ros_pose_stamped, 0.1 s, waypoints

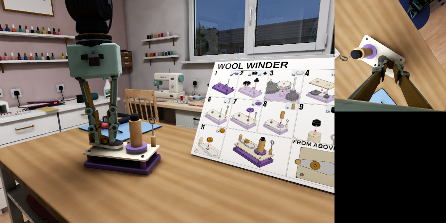R 616 148 81, 0 -1 -100, -57 82 0, 24. Base. Camera 208 -296 270, 84 49 -22, 50 -87 -4
pose: {position: {x: 0.6163, y: 0.1481, z: 0.0812}, orientation: {x: 0.300, y: -0.954, z: 0.003, w: 0.003}}
gripper: {position: 0.0240}
base: {forward: 0.0000, left: 0.0000, turn_left: 0.000}

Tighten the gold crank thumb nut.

pose: {position: {x: 0.6165, y: 0.1481, z: 0.0823}, orientation: {x: 0.302, y: -0.953, z: 0.001, w: 0.000}}
gripper: {position: 0.0001}
base: {forward: -0.0006, left: 0.0002, turn_left: 0.000}
